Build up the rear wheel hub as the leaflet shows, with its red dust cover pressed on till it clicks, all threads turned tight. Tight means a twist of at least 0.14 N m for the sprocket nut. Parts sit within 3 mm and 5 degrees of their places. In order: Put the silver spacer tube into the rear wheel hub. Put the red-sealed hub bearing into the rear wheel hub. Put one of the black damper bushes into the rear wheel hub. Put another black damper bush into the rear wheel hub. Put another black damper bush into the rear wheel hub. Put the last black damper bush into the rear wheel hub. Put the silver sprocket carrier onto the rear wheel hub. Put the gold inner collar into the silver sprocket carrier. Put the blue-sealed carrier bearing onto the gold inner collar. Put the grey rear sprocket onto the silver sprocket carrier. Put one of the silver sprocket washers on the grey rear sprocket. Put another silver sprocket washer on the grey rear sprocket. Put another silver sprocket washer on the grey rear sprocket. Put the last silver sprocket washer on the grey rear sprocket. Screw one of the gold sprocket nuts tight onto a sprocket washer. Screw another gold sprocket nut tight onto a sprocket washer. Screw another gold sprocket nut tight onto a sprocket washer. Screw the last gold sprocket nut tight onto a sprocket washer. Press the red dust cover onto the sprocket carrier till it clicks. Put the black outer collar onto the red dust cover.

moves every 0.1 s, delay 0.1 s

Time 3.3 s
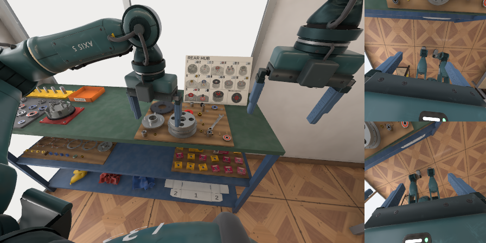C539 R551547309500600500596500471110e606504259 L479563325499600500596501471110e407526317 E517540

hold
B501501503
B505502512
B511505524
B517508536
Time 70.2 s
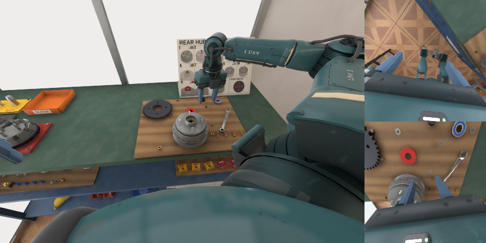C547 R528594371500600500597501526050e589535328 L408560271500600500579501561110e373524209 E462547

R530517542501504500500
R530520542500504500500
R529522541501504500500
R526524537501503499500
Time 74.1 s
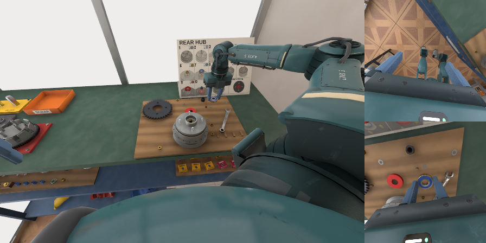C547 R533601379500600501599500517039e588537329 L408561271500600499579501561110e373524209 E462547

R469478456e499493500
R468479456e495491503
R468483456
R468485455
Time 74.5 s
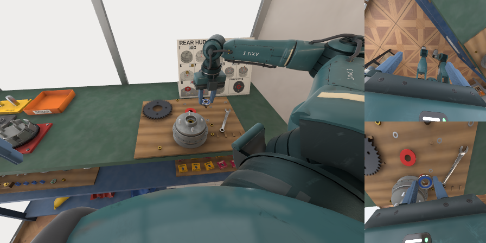C547 R520592361500600501599500517039e587533329 L408561271500600499579501561110e373524209 E462547

R469490456
R472497461
R480506473
R491512487
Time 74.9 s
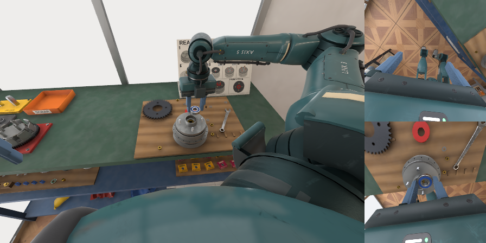C546 R508589344500600501599499517039e581531334 L408561271500600500579501561110e373524209 E462547

R498510496
hold
hold
hold
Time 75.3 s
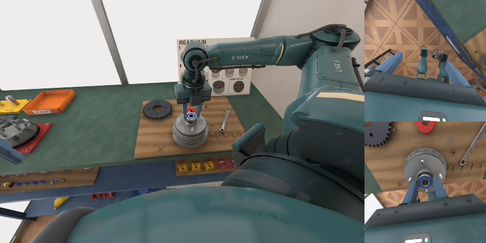C547 R506592342500600500599500517039e581531334 L408561271500600500579501561110e373524209 E462547

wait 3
R500504500
R500508500
R500508500
R500505500
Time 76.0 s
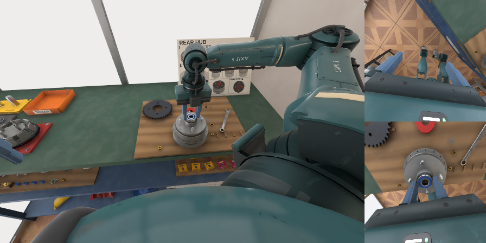C546 R506594342500600500599500517039e580532334 L408561271500600500579501561110e373524209 E462547

hold
hold
hold
R500500500500500500510
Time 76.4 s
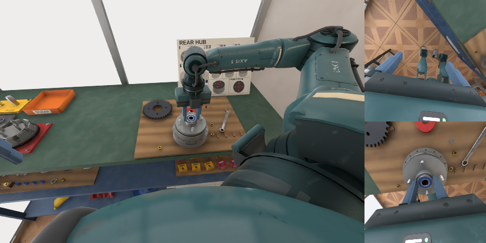C546 R506595342500600500599500517039e580532334 L408561271500600500579501561110e373524209 E462547

R500500500500500500508
hold
hold
hold
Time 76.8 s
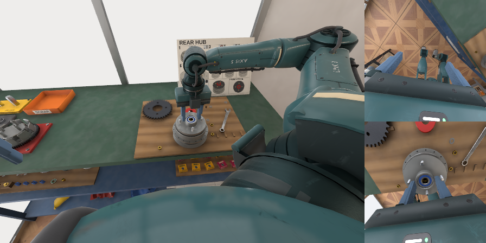C547 R506595342500600500599500517049e580532334 L408561271500600500579501561110e373524209 E462547

hold
hold
hold
R498492502500500500517
R495484507
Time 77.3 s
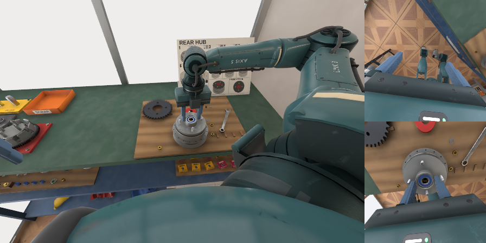C547 R506594343500600500599500517051e580532334 L408561271500600500579501561110e373524209 E462547

R487484520e485490507
R478491533e475488512
R473501540e467492515
R471508542e464496515
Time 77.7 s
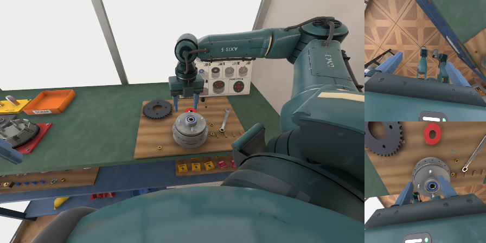C547 R498590355500600500599500517064e571528339 L408561271500600500579501561110e373524209 E462547

R471513543e462499514
R472516542e462502512
R473520541e460506511
R474523539
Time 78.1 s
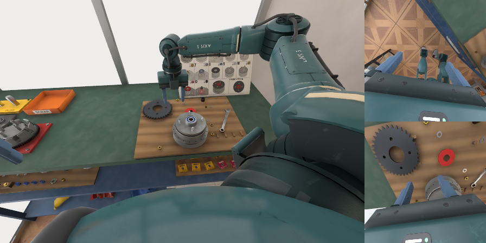C547 R487596372500600499599500517064e555528344 L408561271499600500579501561110e373524209 E462547

R476528536
R480531530
R488528519
R495520508
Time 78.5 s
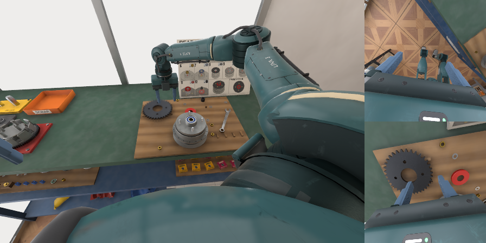C547 R479608384500600499599500517064e540535346 L408561271500600500579501561110e373524208 E462547

R499511502
hold
hold
hold
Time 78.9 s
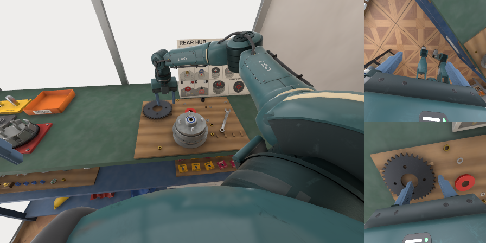C546 R478611385500600500599500517064e539537346 L408561271500600500579501561110e373524209 E462547

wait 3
R501505500
R502511500
R502515500
R501515500
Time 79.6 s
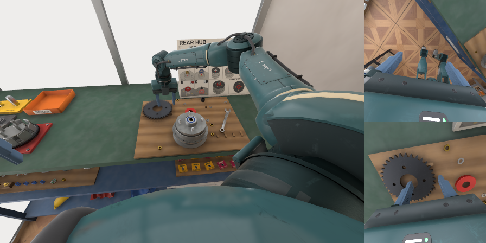C546 R479613385500600500599500517064e539538346 L408561271500600500579501561110e373524209 E462547

R500510500
R500505500
hold
hold
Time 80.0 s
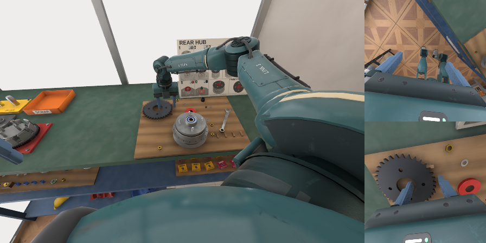C546 R479617385500600500599500517064e539540346 L408561271500600500579501561110e373524209 E462547

R500500500500500500460
R500500500500500500460
R500500500500500500460
R500500500500500500460
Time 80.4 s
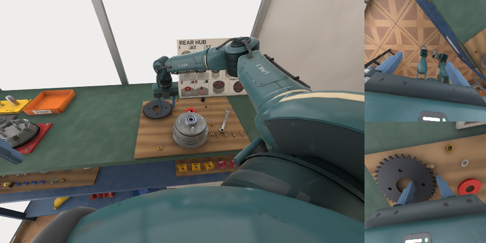C546 R479617385500600500599500517052e539540346 L408561271500600500579501561110e373524209 E462547

R500499500500500500490
R500499500500500500490
R500499500500500500490
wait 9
R501487499
R503475497
R508461491
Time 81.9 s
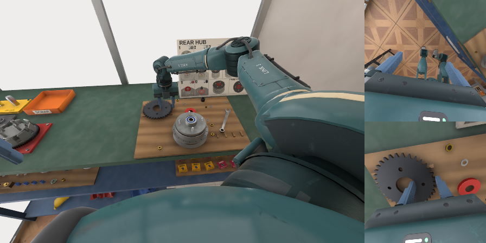C547 R480615384502600500599498517051e540537346 L408561271500600499579501561110e373524208 E462547

R517453482e534475496
R524456475e542477493
R528463471e544485491
R532471467e546490488
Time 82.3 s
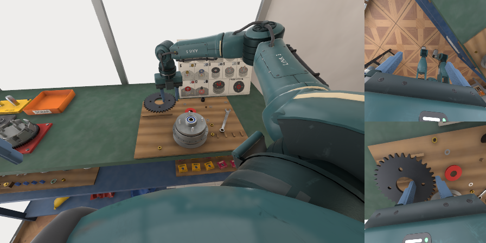C547 R487598377501600500598499517051e555529344 L408561271500600499579501561110e373524208 E462547

R533474466e547493485
R535479464e546499483
R536482463e545504481
R537487462e545509478
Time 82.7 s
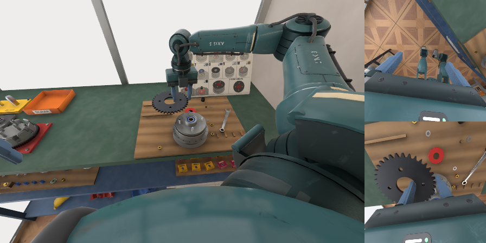C547 R502589362501600500598499517051e574528337 L408561271500600499579501561110e373524208 E462547

R536492463e543513476
R533501466e538516476
R526508472
R515512483
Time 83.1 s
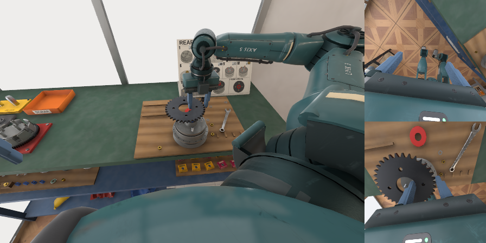C547 R516588347501600501598499517051e589534328 L408561271500600499579501561110e373524209 E462547

R506510493
R501505498
hold
R499498500500500502500
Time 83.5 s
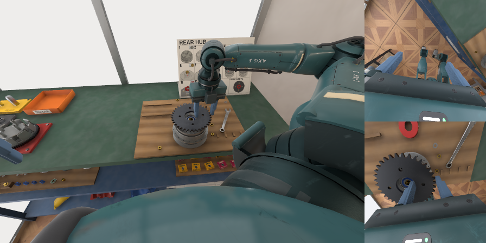C547 R519592344501600500599499517051e591535326 L408560271500600499579501561110e373524208 E462547

R499497500
R499497500500500502500
hold
hold
hold
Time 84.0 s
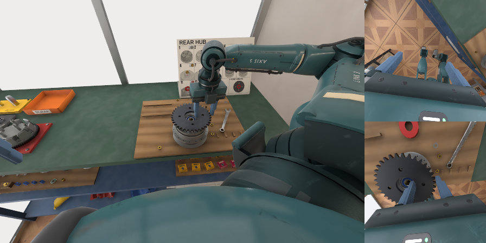C547 R519592345500600500599499517051e591535326 L408561271500600499579501561110e373524208 E462547

hold
R499498500
hold
hold
R500498499
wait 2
R499500499500499502500
R499501499500498502500
R500501499
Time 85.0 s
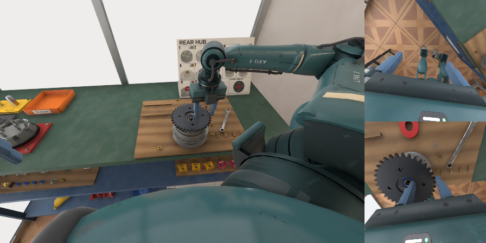C547 R519593344500600500598500518051e591536326 L408561271500600499579501561110e373524208 E462547

hold
hold
hold
R500500500
R500502500
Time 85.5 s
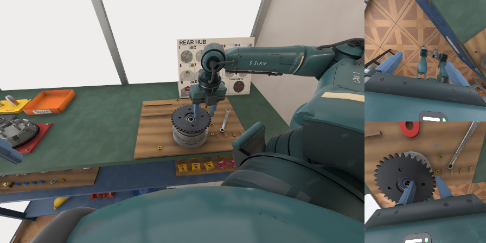C547 R519593344500600500598500519051e591536326 L408561271500600499579501561110e373524208 E462547

hold
R499499500
hold
hold
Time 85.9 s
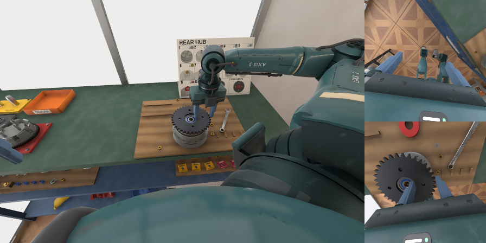C547 R519595344500600500598500519051e591536326 L408561271500600499579501561110e373524208 E462547

hold
R499499499500500500510
R499499499500500500509
hold
R501501500
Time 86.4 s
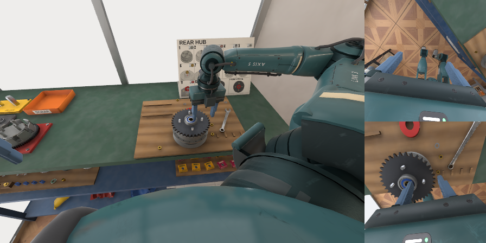C546 R518594344500600501598500519060e591536326 L408561271500600500579501561110e373524209 E462547

hold
hold
hold
R502493503500501500500
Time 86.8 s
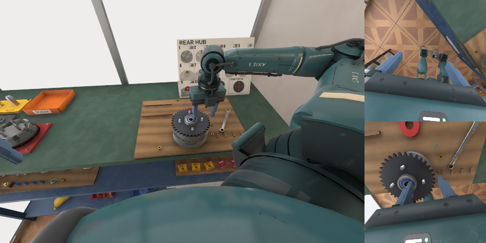C546 R519595344500600500598500519060e591536326 L408561271500600500579501561110e373524209 E462547

R505486509500504500465
R512483523500509500500
R518488536500514500500
R520506540500517500500
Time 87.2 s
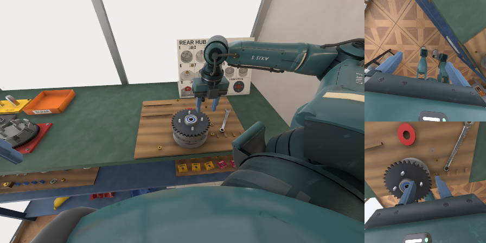C546 R523589353500600500600500507042e593536325 L408561271500600500579501561110e373524209 E462547

R518528534500517500500
R512544523500517499500
R507550513500517500500
R503545505500513500500
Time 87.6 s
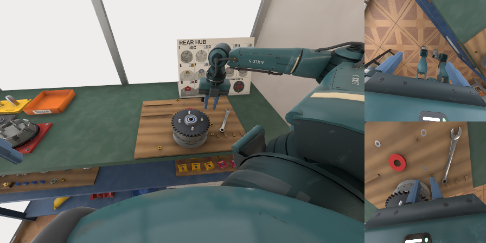C547 R529605364500600499598500482025e592538326 L408561271500600500579501561110e373524209 E462547

R501533501501508500500
R500518500501504500500
hold
hold
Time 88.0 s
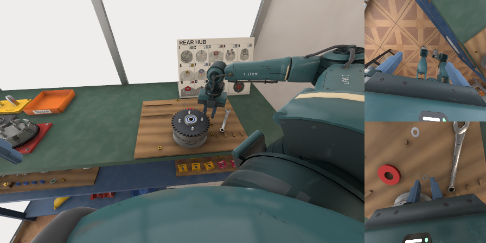C546 R529614364500600500597500474025e591539327 L408561271500600500579501561110e373524209 E462547

hold
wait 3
R500506500
R500511500e496498502
R500514500e496498503
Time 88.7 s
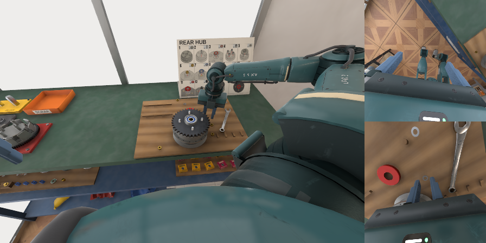C547 R529616364500600500597500474025e590539327 L408561271500600500579501561110e373524209 E462547

R500514500e496500503
R501510500e497501501
R500504500
hold
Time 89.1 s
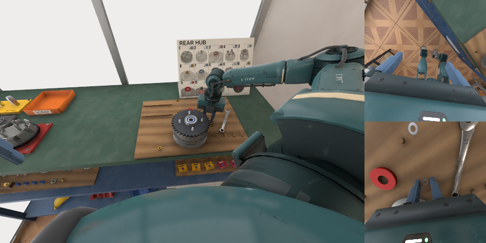C546 R529620364500600500597500474025e589539328 L408561271500600500579501561110e373524209 E462547

hold
R500501500500500500475
hold
hold
hold
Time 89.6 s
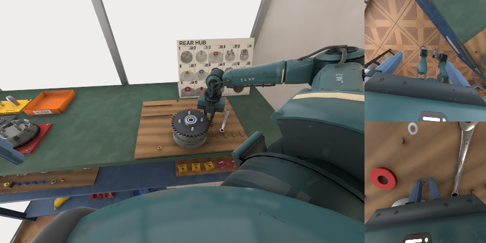C546 R529620364500600500597500474015e589539328 L408561271500600500579501561110e373524209 E462547

hold
hold
R500489500
R499476500
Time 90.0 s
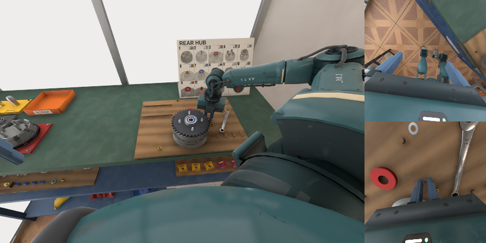C547 R529619364500600500597500474014e590539328 L408561271500600500579501561110e373524208 E462547

R496461499
R493453496
R485450493
R478455489
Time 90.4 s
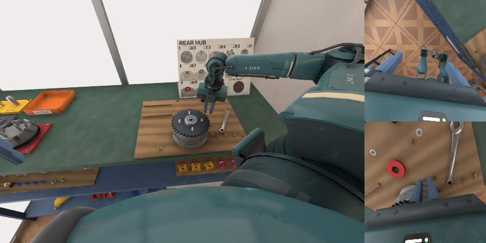C546 R526601363500600501597501474014e591537326 L408561271500600500579501561110e373524209 E462547

R468466485e482484513
R461478481e476482517
R460493481
R466506483499500500500
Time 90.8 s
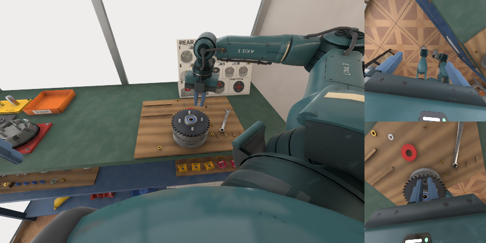C546 R511590356500600501597500474014e582531333 L408561271500600500579501561110e373524209 E462547

R480511490
R492510496
R499506499
hold
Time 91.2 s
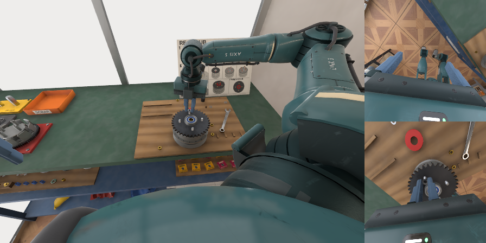C547 R505594353500600500597500474014e578530336 L408561271500600500579501561110e373524209 E462547

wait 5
R500501501
R500502501
hold
hold
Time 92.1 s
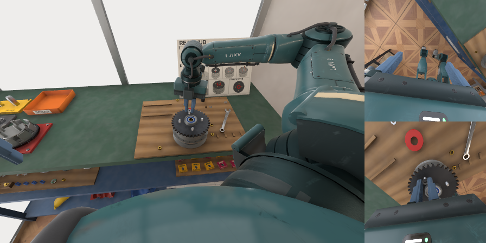C547 R505595353500600500597500474014e578531336 L408561271500600500579501561110e373524209 E462547

hold
R500503500
R500506500
R500508500
R500508500
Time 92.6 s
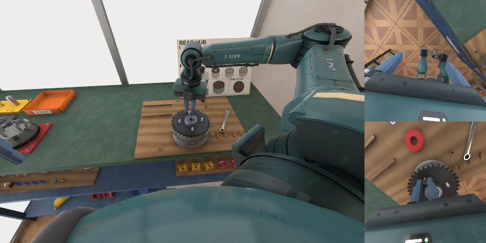C547 R505596353500600500597500474014e577531336 L408561271500600500579501561110e373524209 E462547

R500505500
R500502500
hold
hold
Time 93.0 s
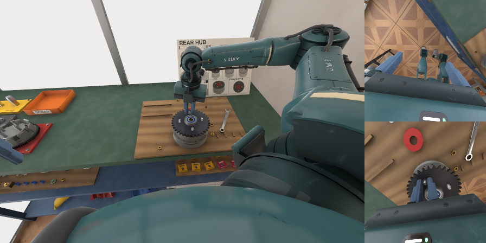C547 R505598353500600500597500474014e577532336 L408561271500600500579501561110e373524209 E462547

hold
R500500500500500500510
R500500500500500500508
hold
hold
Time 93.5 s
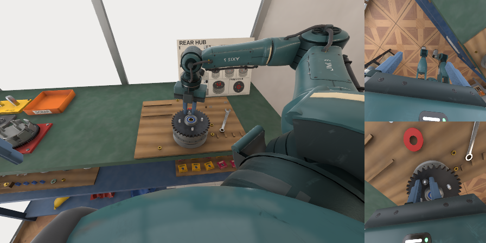C547 R505598353500600500597500474022e577532336 L408561271500600500579501561110e373524209 E462547

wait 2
R500491500
R500482503500500500503
R498482517
R497491532
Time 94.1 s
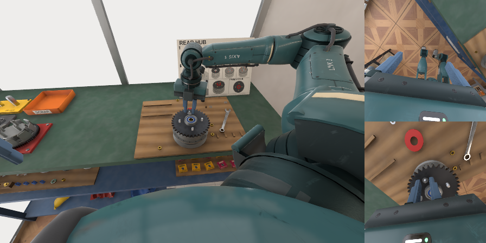C546 R505593354500600500597500474025e577530336 L408561271500600500579501561110e373524209 E462547

R496503544
R495514550e478497510
R495522552
R495525550
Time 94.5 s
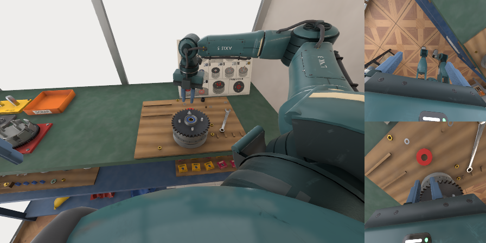C547 R504596373500600499597500474025e568530340 L408561271499600500579501561110e373524209 E462547

R496531547
R497534543
R498532530
R498526517
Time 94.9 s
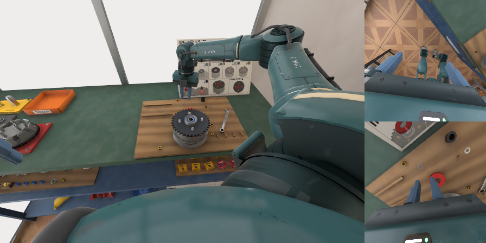C547 R502608392500600499597500474025e556535344 L408561271499600500579501561110e373524208 E462547

R499516507
hold
hold
hold
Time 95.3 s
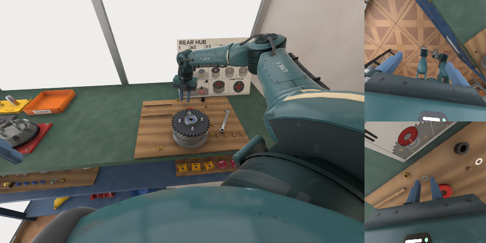C547 R502614395500600500597500474025e554537345 L408561271500600500579501561110e373524209 E462547

hold
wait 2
R499505500
R499511500
R500514500
